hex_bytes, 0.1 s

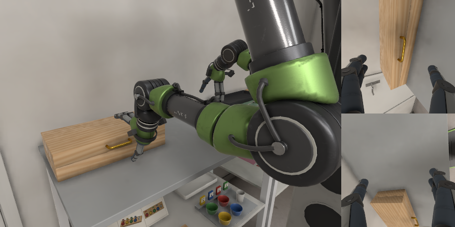R 170 243 928, -16 97 20, 38 25 -89, 126, tips 0 -75 145, 12 74 147, -12 74 147. L -146 298 645, -54 50 68, 31 87 -39, 126, tips 0 75 145, 12 -74 146, -12 -74 146. Base. Camera 1290, 0 32 95, 100 1 0

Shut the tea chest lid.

8008008008008008000008008008008008008008008008007E97E57C7800800800000800800800800800800800800800800800800
